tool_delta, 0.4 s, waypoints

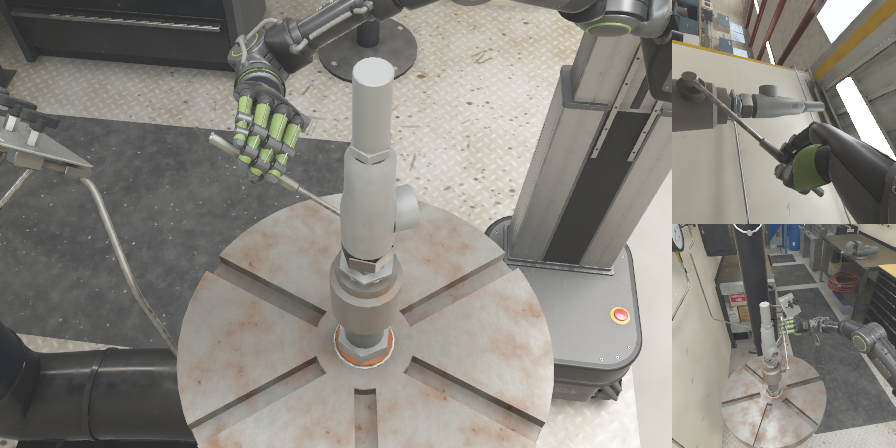R -98 604 486, -31 23 -92, 55 -75 -37, 5, tips 16 46 110, 24 72 114, 7 61 115, -11 65 111, -28 76 99. Camera 868, -2 83 56, 100 2 0

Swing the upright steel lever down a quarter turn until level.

R515433518500513545495t502510496i500497500m500489496r500497499l499500500
